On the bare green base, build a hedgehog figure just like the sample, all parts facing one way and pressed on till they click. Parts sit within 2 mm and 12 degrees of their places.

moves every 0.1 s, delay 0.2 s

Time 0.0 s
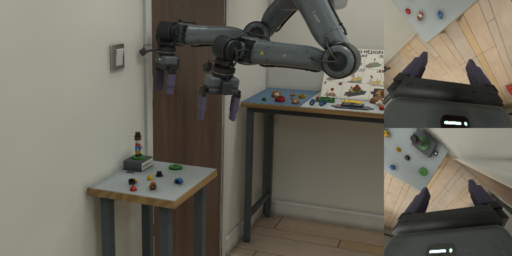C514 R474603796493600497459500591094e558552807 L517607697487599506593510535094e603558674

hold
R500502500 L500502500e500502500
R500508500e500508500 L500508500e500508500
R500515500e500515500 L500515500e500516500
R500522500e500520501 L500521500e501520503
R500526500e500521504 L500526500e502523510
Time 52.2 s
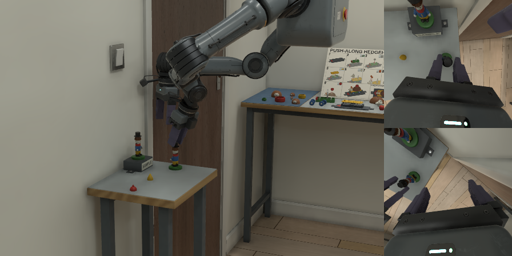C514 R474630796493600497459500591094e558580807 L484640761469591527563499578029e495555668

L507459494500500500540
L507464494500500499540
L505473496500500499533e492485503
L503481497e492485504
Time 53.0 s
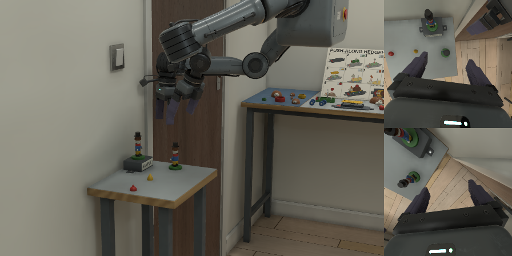C514 R473630796493600497459500591094e558580807 L488616757469591527563498578094e490545668

hold
hold
hold
hold
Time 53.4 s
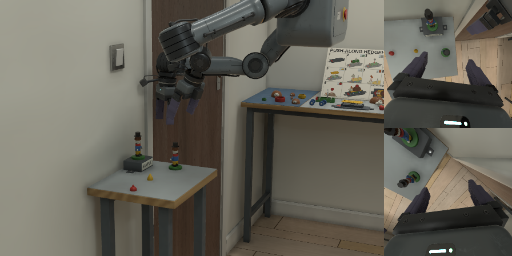C514 R474630796493600497459500591094e558580807 L489616757469591527563499578094e490545668

hold
hold
hold
hold
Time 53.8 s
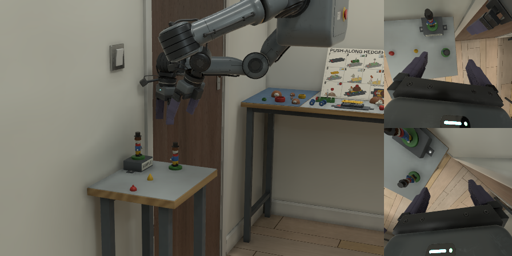C514 R474630796493600497459500591094e558580807 L489616758469591527563499578094e490545668

hold
hold
hold
hold
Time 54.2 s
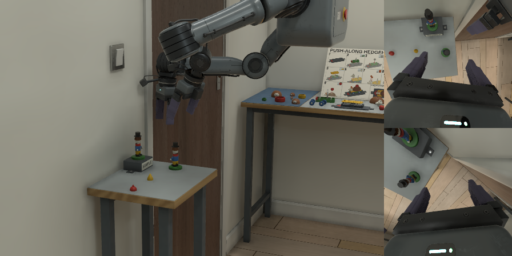C514 R474630796493600497459500591094e558580807 L489616758469591527563499578094e490545668

done
